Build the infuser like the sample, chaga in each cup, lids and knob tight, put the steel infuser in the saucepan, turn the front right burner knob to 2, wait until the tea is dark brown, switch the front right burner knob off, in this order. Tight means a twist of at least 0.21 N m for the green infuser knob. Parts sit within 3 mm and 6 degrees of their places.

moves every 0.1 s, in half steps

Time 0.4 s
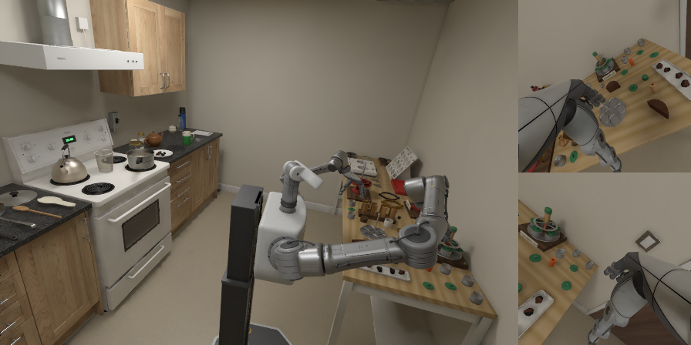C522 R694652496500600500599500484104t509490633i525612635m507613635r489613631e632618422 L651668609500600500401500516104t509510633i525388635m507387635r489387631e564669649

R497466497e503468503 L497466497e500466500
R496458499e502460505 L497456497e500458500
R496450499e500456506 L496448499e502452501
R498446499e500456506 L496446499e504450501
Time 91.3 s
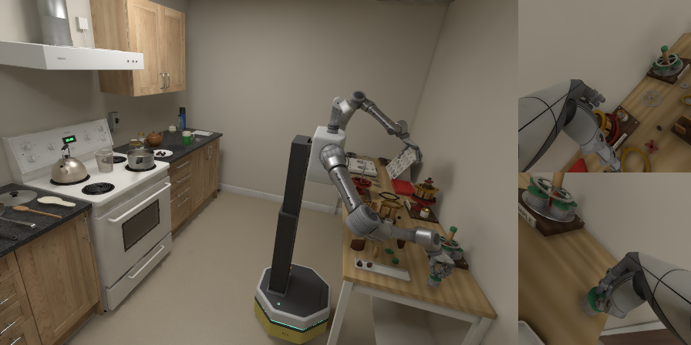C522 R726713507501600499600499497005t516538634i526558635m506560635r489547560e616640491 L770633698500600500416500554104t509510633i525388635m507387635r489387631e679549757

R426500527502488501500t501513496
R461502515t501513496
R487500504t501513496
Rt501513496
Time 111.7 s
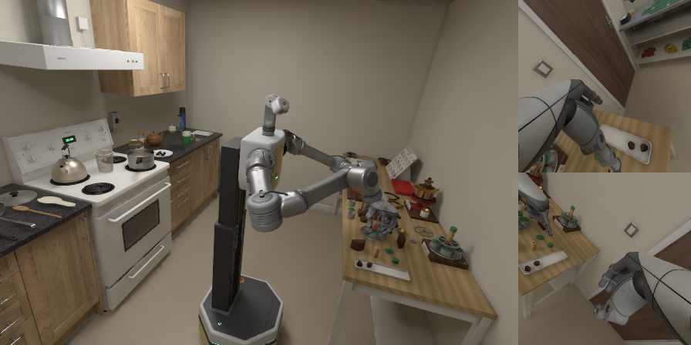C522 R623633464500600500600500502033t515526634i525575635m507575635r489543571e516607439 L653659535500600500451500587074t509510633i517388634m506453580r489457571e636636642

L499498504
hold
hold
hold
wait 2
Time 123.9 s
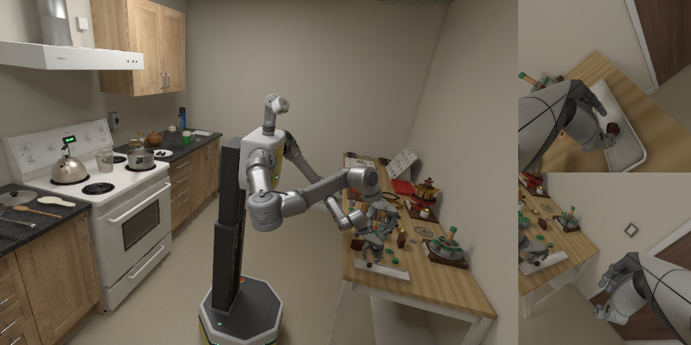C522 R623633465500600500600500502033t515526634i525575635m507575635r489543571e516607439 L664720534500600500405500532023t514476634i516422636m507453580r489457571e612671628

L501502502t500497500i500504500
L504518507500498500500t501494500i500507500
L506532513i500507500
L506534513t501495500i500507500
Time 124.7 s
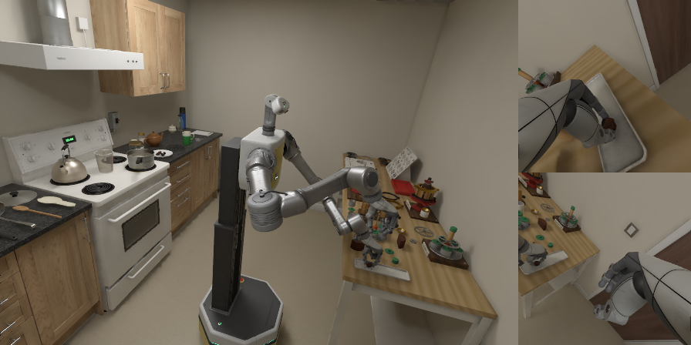C522 R623633464500600500600500502033t515526634i525575635m507575635r489543571e516607439 L665727536500600500405500531011t515469635i517432636m507453580r489457571e610673628

Lm500500496r500500497
Lt501493499i501506499r500500497
Lm500500497r500500497
hold
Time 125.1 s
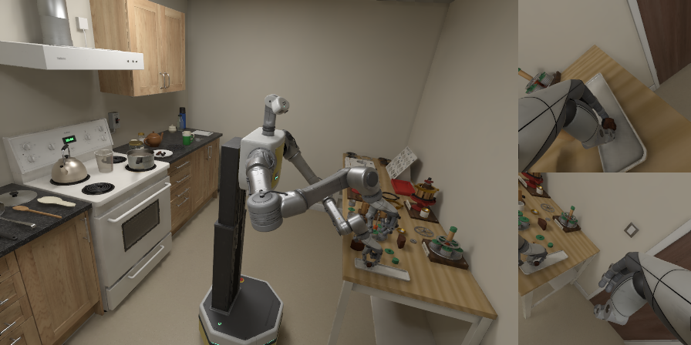C522 R623633464500600500600500502033t515526634i525575635m507575635r489543571e516607439 L665728536500600500405500531010t515469635i517433636m507452577r489457568e610673628

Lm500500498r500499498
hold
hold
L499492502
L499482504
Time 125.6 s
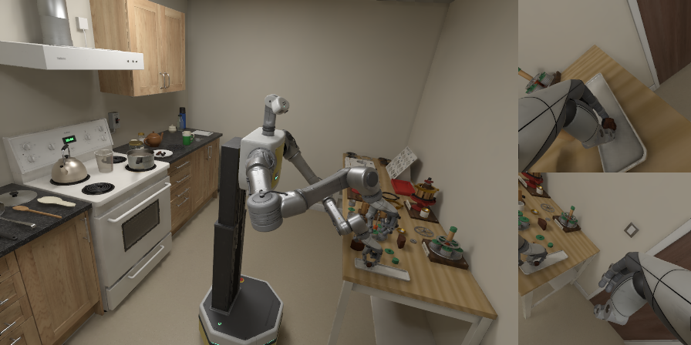C522 R623633464500600500600500502033t515526634i525575635m507575635r489543571e516607439 L665727536500600500405500531010t515469635i517433636m507452574r489456566e610673628

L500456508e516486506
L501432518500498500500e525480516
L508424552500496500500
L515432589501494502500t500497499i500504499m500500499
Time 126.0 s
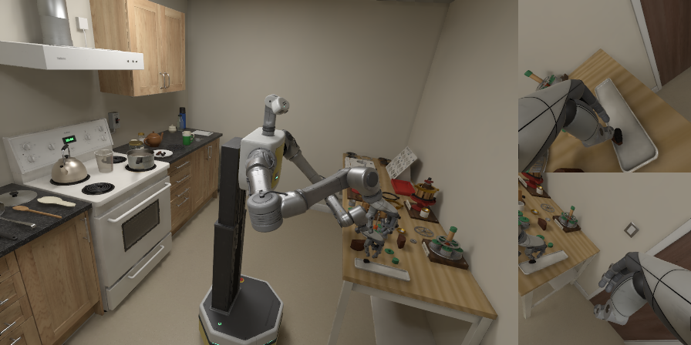C522 R623633464500600500600500502033t515526634i525575635m507575635r489543571e516608439 L666717539501600500405501530003t516464634i517438635m507452574r489456566e615671634

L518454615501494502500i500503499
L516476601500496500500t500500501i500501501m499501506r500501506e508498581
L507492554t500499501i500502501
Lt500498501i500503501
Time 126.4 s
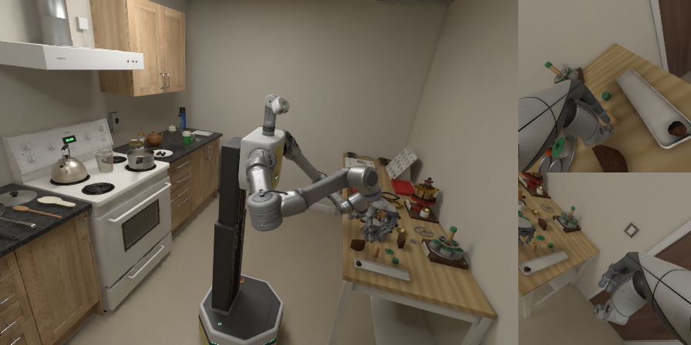C522 R623633465500600500600500502033t515526634i525575635m507575635r489543571e516608439 L669709560500600499404501527000t516462634i517441636m506454579r489457571e616671650

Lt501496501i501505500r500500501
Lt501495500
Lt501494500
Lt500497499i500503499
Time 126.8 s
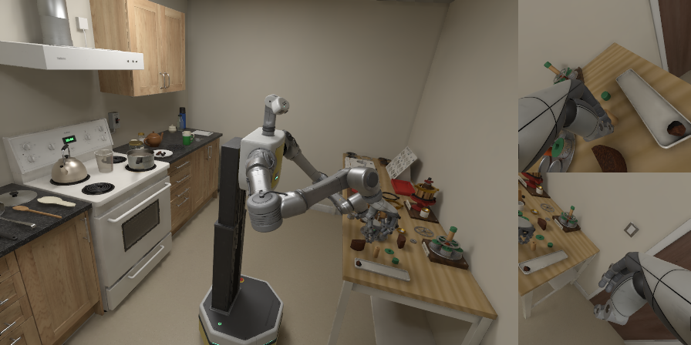C522 R623634464500600500600500502033t515526634i525575635m507575635r489543571e516608439 L669709559500600500404500527000t517459635i518444636m506453580r489457572e616671650

L496500499500504500500t500497499r500500499
L485504483503518503500t499504499i499496500
L475508470504530505500t498513500i499484501
L469512465504536507500t497517500i498479500r500500501
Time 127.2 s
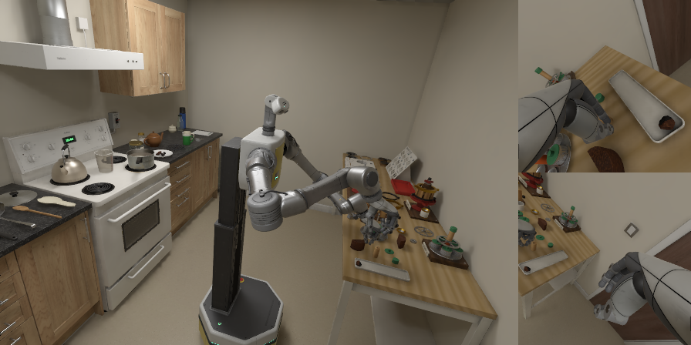C522 R623633464500600500600500502033t515526634i525575635m507575635r489543571e516608439 L666710555498600502408498538000t516462634i517439636m506453580r489457571e617670649

L469512465504538507500t498514500i499483500
L469512465504538507500i499491499
L469514463504540507500
L468514461505540509500
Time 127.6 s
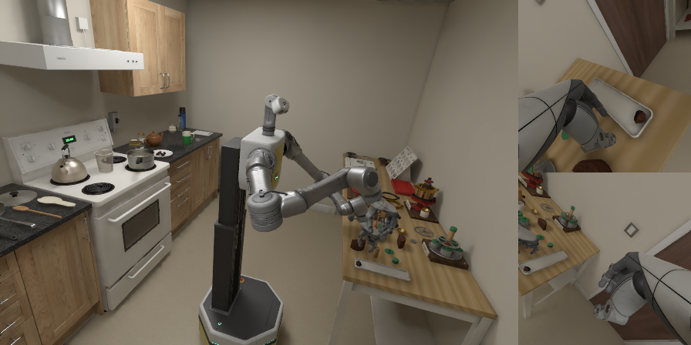C522 R623633464500600500600500502033t515526634i525575635m507575635r489543571e516608439 L660713548495600507420492560022t514476634i516423635m506453580r489457572e619667646

L469516463505538509500
L469516465504536507500
L473518470504530505500e511482472
L477518475503524503500
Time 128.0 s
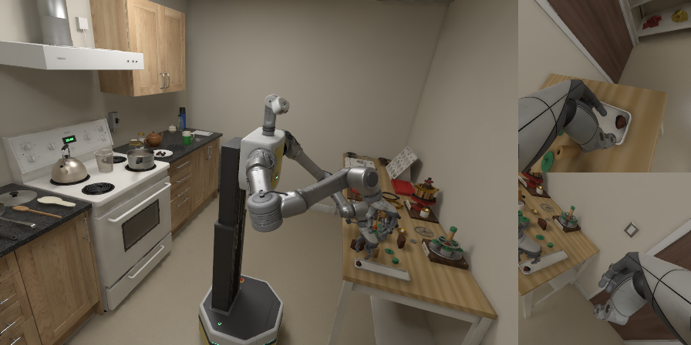C522 R623633464500600500600500502033t515526634i525575635m507575635r489543571e516608439 L654717540492599513441485579023t514476634i516422635m506453580r489457572e622663639

L483516482501516504500
L490508493499508502500
L496500499
hold
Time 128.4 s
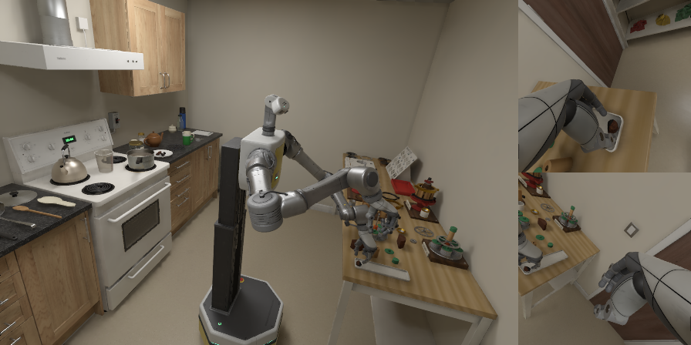C522 R623633464500600500600500502033t515526634i525575635m507575635r489543571e516608439 L651720536491598515450483585023t514476634i516422635m506453580r489457572e622663637

hold
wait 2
L499498504
L500498506
hold
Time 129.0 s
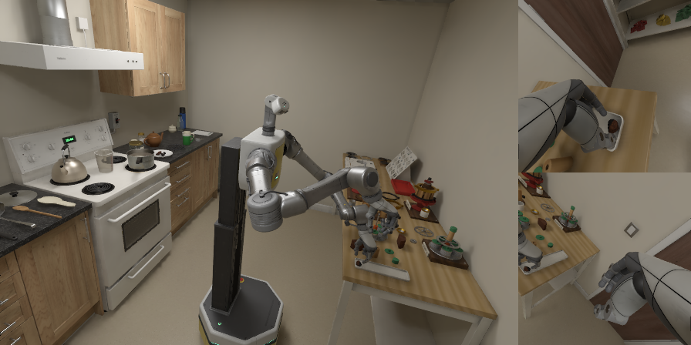C522 R623633464500600500600500502033t515526634i525575635m507575635r489543571e516608439 L651720537491599514450483585023t514476634i516422635m506453580r489457572e622663637

hold
L502516499502500499500t500498500
L504534499t501495500i500503500
L504534499t501494500i500504500
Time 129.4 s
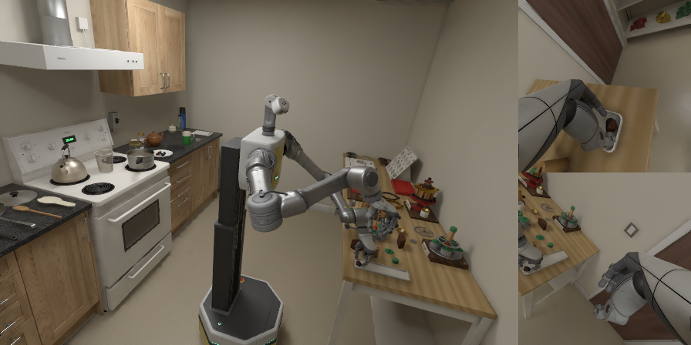C522 R623633464500600500600500502033t515526634i525575635m507575635r489543571e516608439 L652724536491598515450482585020t514474634i516423635m506453580r489457572e621664636

L501524502t501495500i500504500
L499512502t501496500i500504500
Lt501496500i500504500
Lt501496500i500504500
Lt500500499i500501500
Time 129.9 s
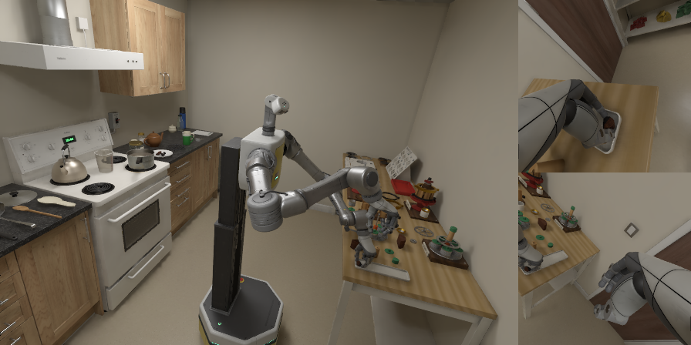C522 R623633464500600500600500502033t515526634i525575635m507575635r489543571e516608439 L652728536491598515450482585012t515468635i517427636m506454580r489457572e620665635

Lt500497499i500504499m500499499r500500498
Lt500497499m500500497r500500497
Lt500496499i500504499m500500497r500500497
Lt500496499m500500497r500500497
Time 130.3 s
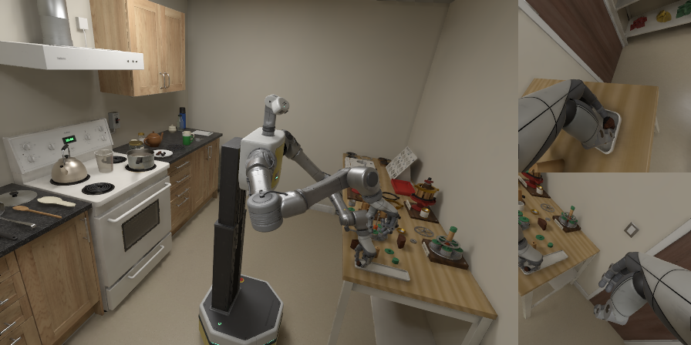C522 R623633464500600500600500502033t515526634i525575635m507575635r489543571e516608439 L652728536491598515450482585012t515468634i517428635m506453578r489457569e620665635

Lt500496499m500500497r500499497
Lt500496499
L499492502
L499482504
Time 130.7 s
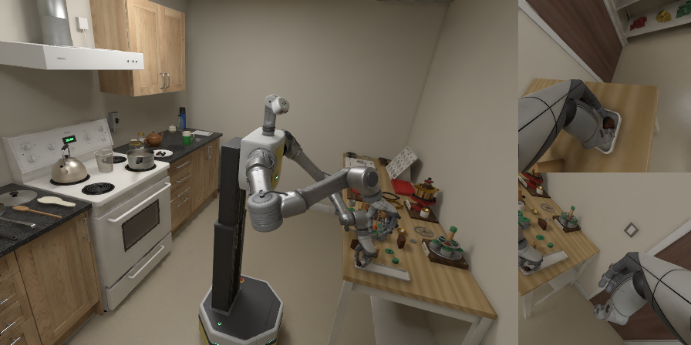C522 R623633464500600500600500502033t515526634i525575635m507575635r489543571e516608439 L652727536491598515450482585011t516468634i516428635m507453574r489456566e620665635

L500458508
L503434518
L510426551498498499500
L520434588498496499500
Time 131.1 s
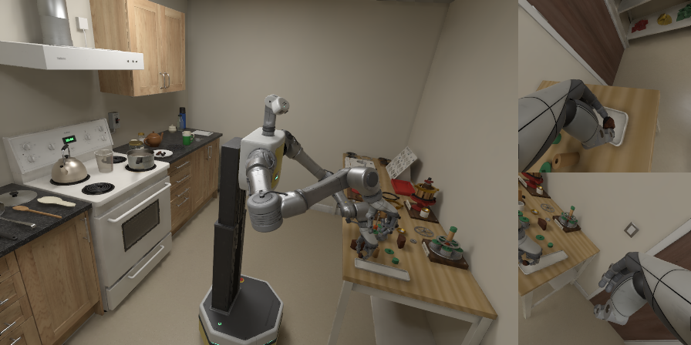C522 R623634464500600500600500502033t515526634i525575635m507575635r489543571e516608439 L653715541492599514449484584011t516468634i516428635m507453574r489456566e623661642

L527456613498494499500e512482603
L528476623498494499500e503484609
L529488625498496499500e493486608
L530492622498496501500e488484605
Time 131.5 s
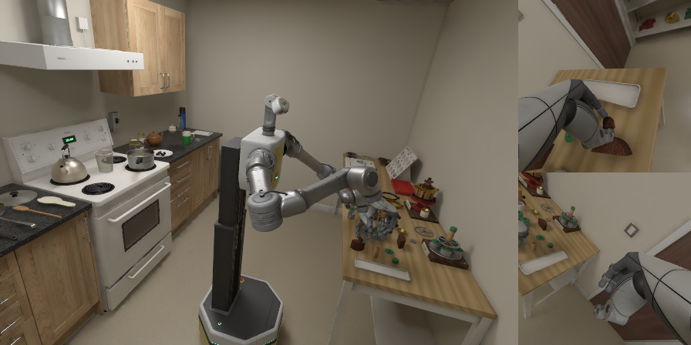C522 R623633465500600500600500502033t515526634i525575635m507575635r489543571e516608439 L660709566493599512446487583011t516468634i516428635m507453574r489456566e624658666

L530492622498496501500e483478602
L528494623498496499500e478476600
L529494625498494499500
L531492624498494499500
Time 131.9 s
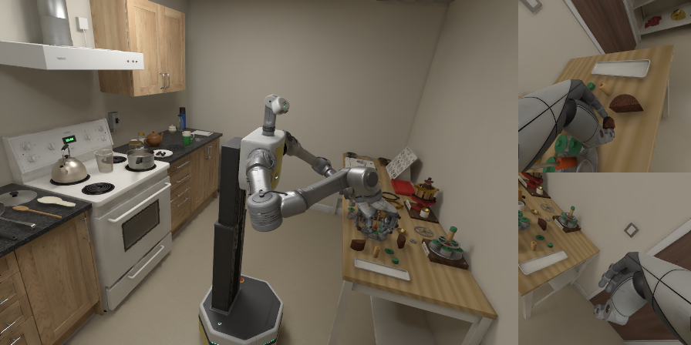C522 R623633464500600500600500502033t515526634i525575635m507575635r489543571e516608439 L666708592494599509442489581011t516468634i516428635m507453574r489456566e618653689

L531492624499496498500t499497499m500499499r500500499
L528492623499496498500
L530492622498494499500
L530494622498494499500
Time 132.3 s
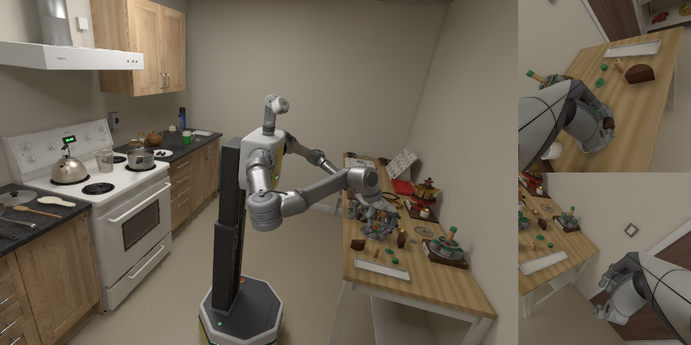C522 R623633465500600500600500502033t515526634i525575635m507575635r489543571e516608439 L673706619495600507439491579012t516468634i516428635m507452573r489456565e610645708

L530494622498496499500t499496499
L530492621498496499500t499496499
L528492623499496498500t499496500
L528492621499494498500t499496500
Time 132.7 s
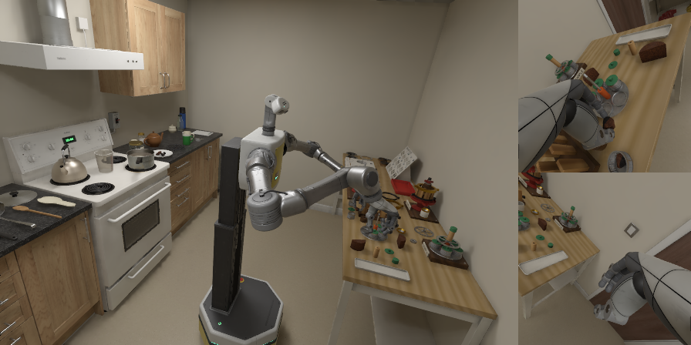C522 R623633465500600500600500502033t515526634i525575635m507575635r489543571e516608439 L679705642496600505437493577012t516468634i516428635m507452573r489456565e603635721

L530492622498494499500t499496499e476452534
L530492621498496499500t499496499i500504499
L530492621499496498500t499496499
L528492621499494496500t499496499
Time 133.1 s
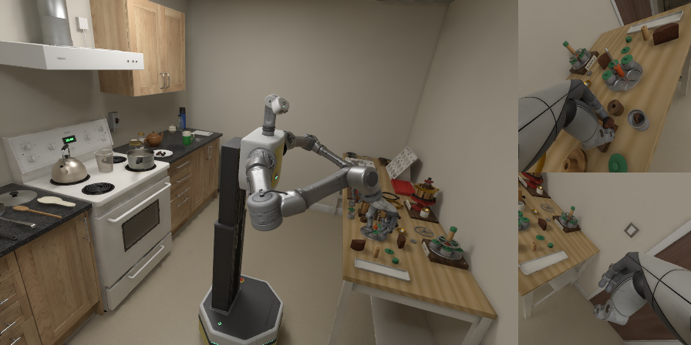C522 R623633465500600500600500502033t515526634i525575635m507575635r489543571e516608439 L686704669497600503434496575012t516468634i516428635m507452573r489456565e598625727

L528494621497494497500t499496499i501504499
L527504619498496499500t499496499
L526526609498496499500t499496499
L521548592498496499500t499496499
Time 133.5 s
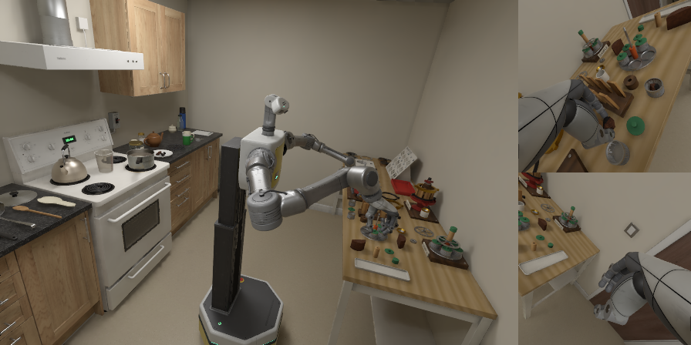C522 R623633465500600500600500502033t515526634i525575635m507575635r489543571e516608439 L694705698499600500431499572012t515468634i517428635m507452573r489456565e596627728

L512560557t499496499
L504556522t499496499
L499534502t499496499
Lt499496499
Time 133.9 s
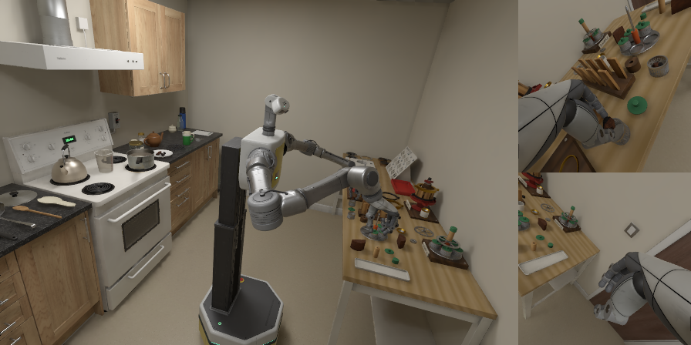C522 R623633465500600500600500502033t515526634i525575635m507575635r489543571e516608439 L696717706499600500430500572012t515468634i517428635m507452573r489456565e599635723

L495498497501498498500t499496499
Lt499496499
Lt499496499
Lt499496499
